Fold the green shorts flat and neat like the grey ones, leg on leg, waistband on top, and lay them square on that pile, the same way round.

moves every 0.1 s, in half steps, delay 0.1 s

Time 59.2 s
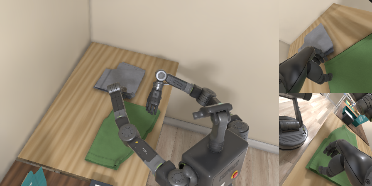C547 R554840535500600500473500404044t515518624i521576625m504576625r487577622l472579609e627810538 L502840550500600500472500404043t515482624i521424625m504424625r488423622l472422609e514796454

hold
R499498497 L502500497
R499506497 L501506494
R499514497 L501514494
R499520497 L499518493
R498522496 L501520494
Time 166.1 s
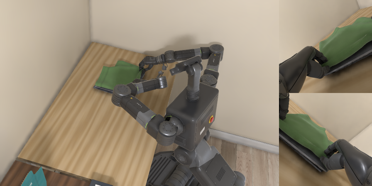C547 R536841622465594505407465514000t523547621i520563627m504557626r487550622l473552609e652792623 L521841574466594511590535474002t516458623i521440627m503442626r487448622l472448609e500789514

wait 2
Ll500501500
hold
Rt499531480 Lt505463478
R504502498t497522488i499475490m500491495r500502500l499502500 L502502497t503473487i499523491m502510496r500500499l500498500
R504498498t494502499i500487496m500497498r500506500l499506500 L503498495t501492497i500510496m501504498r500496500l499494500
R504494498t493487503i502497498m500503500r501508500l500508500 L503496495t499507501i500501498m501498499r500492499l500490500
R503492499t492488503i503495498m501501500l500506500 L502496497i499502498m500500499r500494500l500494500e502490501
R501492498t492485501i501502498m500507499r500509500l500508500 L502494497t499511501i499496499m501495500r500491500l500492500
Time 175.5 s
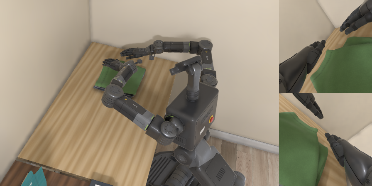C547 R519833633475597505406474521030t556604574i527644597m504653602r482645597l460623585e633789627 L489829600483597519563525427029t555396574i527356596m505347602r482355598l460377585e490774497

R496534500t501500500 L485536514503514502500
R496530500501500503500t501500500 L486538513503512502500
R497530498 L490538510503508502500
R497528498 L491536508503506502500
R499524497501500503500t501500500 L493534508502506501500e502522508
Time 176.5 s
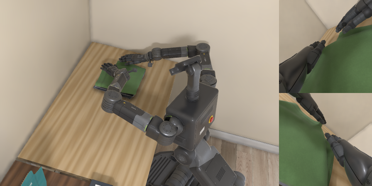C547 R517846633472596506407471521030t556604574i527644597m504653602r482645597l460623585e631795627 L484845606484596524551529419029t555396574i527356596m505347602r482355598l460377585e488786498

hold
hold
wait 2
R500500496 L501500498
R500502496 L501502498
R499502497 L502504497
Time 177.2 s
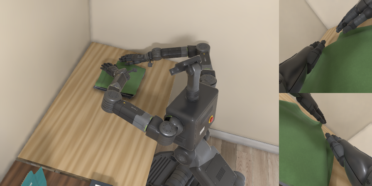C547 R517847633472596506407471521030t556604574i527644597m504653602r482645597l460623585e631795627 L484845606484596524552529419029t555396574i527356596m505347602r482355598l460377585e488786498

R501502498 L500502496
R501502498 L499502497
R501502498 L499502497
R499502497 L501504498
R499502497
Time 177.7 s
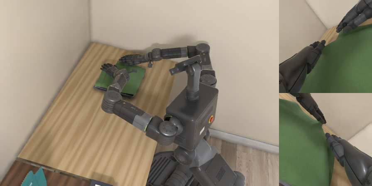C547 R517848634472596506407471521030t556604574i527644597m504653602r482645597l460623585e631796627 L484846606484596524551529419029t555396574i527356596m505347602r482355598l460377585e488787498

R499502497 L501502498
R502502497 L502502497
R502502497 L502504497
R501502498
R499502497 L499502497
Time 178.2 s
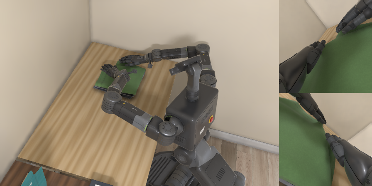C547 R517849633471596506407471521030t556604574i527644597m504653602r482645597l460623585e631796627 L484848606484596524552529419029t555396574i527356596m505347602r482355598l460377585e488787498

R500504496 L499502497
R500502496 L499502497
R501502498 L501502498
R501502498 L501502498
R501502498 L501502498
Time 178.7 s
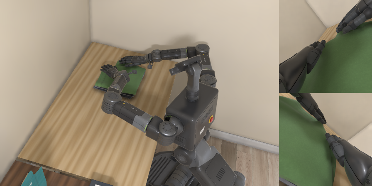C547 R517851633472596506407471521030t556604574i527644597m504653602r482645597l460623585e631797627 L484849606484596524552529419029t555396574i527356596m505347602r482355598l460377585e488788499

R499502497 L499502497
R499502497 L500502496
R500502496 L500502496
R502502497 L502502497
R501502498 L501504498
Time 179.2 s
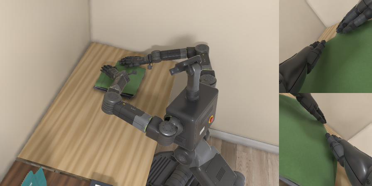C547 R517852633471596506407471521030t556604574i527644597m504653602r482645597l460623585e631797627 L484850606484596524551529419030t555396574i527356596m505347602r482355598l460377585e488789499

R501502498 L501504498
R499504497
L499500497
hold
hold
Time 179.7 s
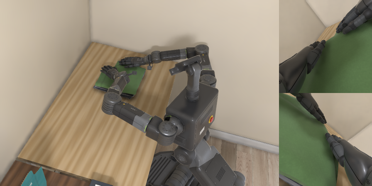C547 R517853633471596506407471521030t556604574i527644597m504653602r482645597l460623585e630798627 L484851606484596524551529419030t555396574i527356596m505347602r482355598l460377585e488790499

hold
R501498498 L502498497
R501500498 L502500497
R502502497 L501502498
R502502497 L499502497
R499502497 L501502498
R499502497 L499502497
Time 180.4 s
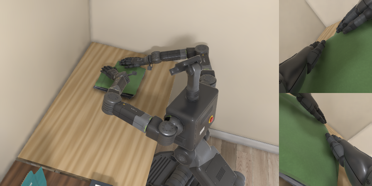C547 R517854633472596506407471521030t556604574i527644597m504653602r482645597l460623585e631798627 L484852606484596524551529419030t555396574i527356596m505347602r482355598l460377585e489791499

R499502497 L501502498
R501502498 L499502497
R501502498 L501502498
R502502497 L501504498
R499502497 L502504497
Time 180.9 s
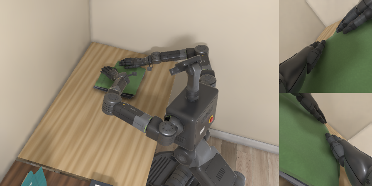C547 R517855633471596506407471521030t556604574i527644597m504653602r482645597l460623585e630799627 L484853606484596524551529419030t555396574i527356596m505347602r482355598l460377585e489791499

R499504497 L500502496
R501504498 L499502497
R502504497 L499502497
Rm500499501 L501502498
L501502498
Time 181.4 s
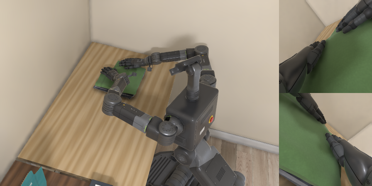C547 R517856633471595506407470521030t556604574i527644596m504655600r482645597l460623585e630800627 L484854606484596524551529419030t555396574i527356596m505347602r482355598l460377585e489792499

R501502498i500499501m500498502 L501504498
hold
Rt500499501i500498501m500498503 L501502498i500501501
R501504498
hold
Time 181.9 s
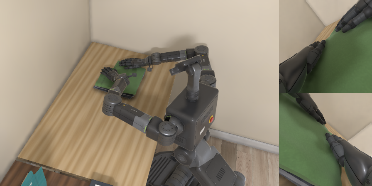C547 R517856633471595506407470520030t555604574i527644596m504654601r482645597l460623585e630800627 L484855606484596524551529419030t555396574i527356596m505346601r482355597l460377585e489793499

Ri501499501m500497503r500500501
Lm499501502
Rm500497504
R502502497i500499502r500499500
Rm499496504r500500499 Li499501502m500502502
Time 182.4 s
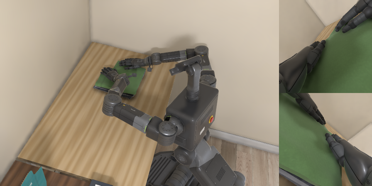C547 R517856634470595506407470520031t556603575i527644596m505655601r482645597l460623585e630800627 L484856606484596525551529419030t555396574i527356596m504346601r482355597l460377585e489793499

R502496497r500499500 L499492497
R502488497i500498502 L499484497
R502480497t500501500m500496504r500500501 L499476497i500501501
R499474497i500500501 L500472496i500499499
R499468497i500501499m500501500 L500468496m501500500
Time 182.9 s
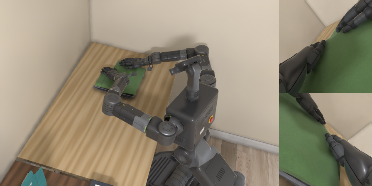C547 R517855633471596506407471521028t556604575i527642598m504651604r482645597l460623585e631799627 L484853606484596524551529419029t555396574i526357598m504347603r482355597l460377585e489792499

R500466496t501500500i500501499m500503498 L501468498i500500499
R500464496t501500500m500502498 L501464498i501499499m500499499
R499460497t499500500i500499500m500501498 L502460497500498500500i501500500e502474501
R502456497501500498500t499500500m500500499 L504456493500494500500i500501500e503470502
R506454494i500499500m500499500 L509454489498492499500i500501500e503472502
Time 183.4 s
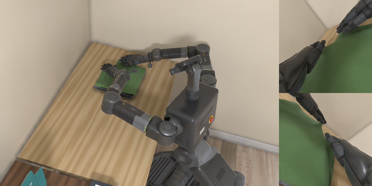C547 R517847633472596506407471521027t556604574i527641601m504651605r482645598l460623585e631796627 L484845605484596524552529420030t555396574i527355596m504346602r482355597l460377585e488787498

R508450493499500497500i500505494m500499500 L515452481499490497500i499500500e500472496
R512448491m500504495 L520446472499488497500e499464493
R514446487499500497500 L526444466498488499500i500500501
R517446487500500496500 L532444460497488498500
R518446485500498496500i500499500 L534446457497488498500
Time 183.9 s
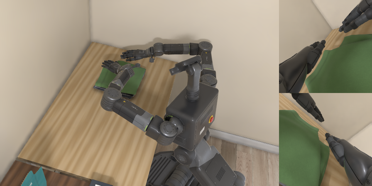C547 R519835632473596506406473521027t556604574i526641600m504650606r482645598l460623585e634791627 L488833601483596522559528424030t555396574i526356597m504346602r482355597l460377585e488778496

R518448485500498496500 L534448457498488496500
R520452486498500495500i500499500m500499500 L534454457498486496500e504460489
R519454488i501505494 L534456457498484496500e507462492
R517456487499500497500m500504495 L535458455497484498500
R517458487500500496500m500506493 L536460454497484498500
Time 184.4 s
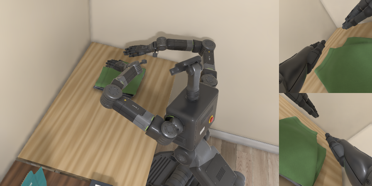C547 R524823629477597505405477520025t556604574i526638603m504648609r482645598l460623585e637787626 L496821590483597518569525432030t555396574i527356597m504346602r482355597l460377585e488769492

R518462485498500495500 L537464452496486495500
R518462485498500495500e508482498 L537466452496486495500
R520466486i500499500m500499500 L538468453498486496500
R520466486499500497500e504492498 L538468453497486498500e513468498
R520472486500500496500i500503496m500499500e505490498 L537472455497488498500e513468498
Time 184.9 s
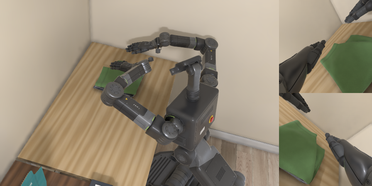C547 R529813626480598505404480521027t556604574i526640601m504650606r482645598l460623585e639783626 L506812578484598514578521441030t555396574i527356597m504346602r482355597l460377585e490762490

R517472487500500496500m500505493 L535474455497488498500
R515476486499500497500 L534480457498488496500
R514476487499500497500 L531480458498490496500
R513480489499500497500 L528482463497492498500
R512484491499500497500 L525486468497492498500
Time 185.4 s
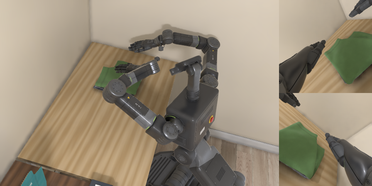C547 R533807623483598504404483521027t556604574i526640601m504650606r482645598l460623585e641781625 L514806567485598510584518449030t555396574i527356597m504346602r482355597l460377585e492756489

R508490493 L516492479
hold
hold
hold
Lt503502501i500502502m500501501
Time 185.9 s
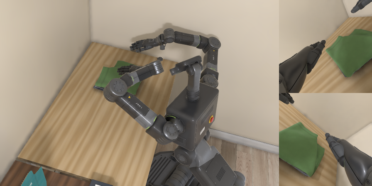C547 R535805622484599504404484521027t556604574i526640601m504650606r482645598l460623585e642781625 L518805563485599508586517452030t555396574i527356597m504346602r482355597l460377585e493754489

Lt519519511i498510510m500507506r500502502
Lt522548530i496520518m500521516r502511510l502503504
Lt500575543i495527520m500536520r504521517l505508510
Lt456589539i496525516m500535515r504526518l509515515
Lt441569520i498518509m500522507r503519511l509515513
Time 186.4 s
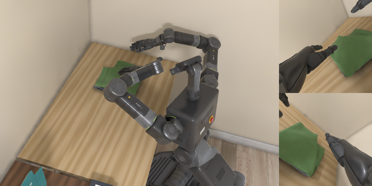C547 R535805622484599504404484521027t556604574i526640601m504650606r482645598l460623585e642781625 L518805563485599508586517452053t576441603i523376615m504369618r484367608l463381590e493754489

Rm500499500 Lt459540503m500511502r502517507l506509507
Rm500503496 Lt484518497l503504503
Lt492507498
Rt503498501i500502498
Rt518481511i499493506m500499500r500498502
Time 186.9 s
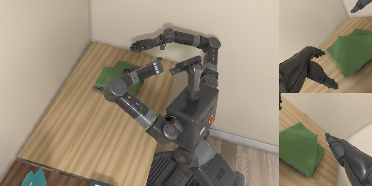C547 R535805622484599504404484521027t556604574i526640601m504649607r482645598l460623585e642781625 L518805563485599508586517452096t519512623i521396625m504393625r488392621l472395602e493754489

Rt521453530i497480517m500483512r502492508l502497504
Rt499426543i496474519m500467516r503478517l505493508
Rt456411539i496475515m500464513r504474517l509487513
Rt442429520i498483508m500478505r503480512l509485512
Rt460460503m500489502r502483507
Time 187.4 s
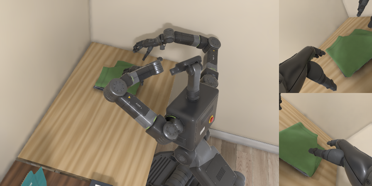C547 R535805622484599504404484521071t561529620i522613621m504617624r485624614l465616593e642781625 L518805563485599508586517452096t515512623i521396625m504393625r488393621l472395602e493754489

Rt484482497l503494504
Rt491494498i500503499
Rl501502499
Rt496500500
hold
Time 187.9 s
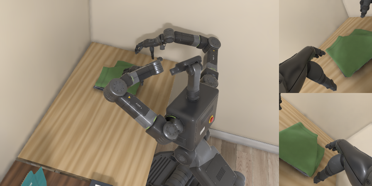C547 R535805622484599504404484521096t516488623i521604625m504607626r487607621l472602604e642781625 L518805563485599508586517452096t515512623i521396625m504393625r488393621l472395602e493754489

hold
hold
hold
hold
hold
